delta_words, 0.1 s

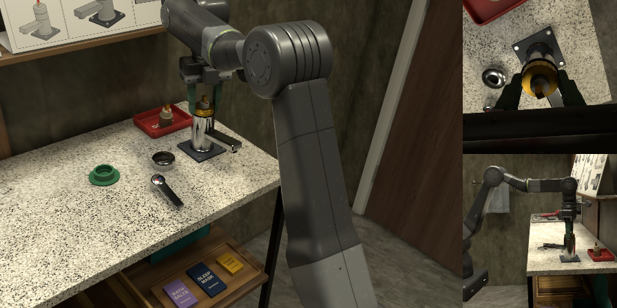R -24 530 974, 0 100 1, 93 0 36, 48. Base. Camera 1471, 4 56 83, 100 -8 0

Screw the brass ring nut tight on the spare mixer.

R right 0 cw 29 close 10 B500500500
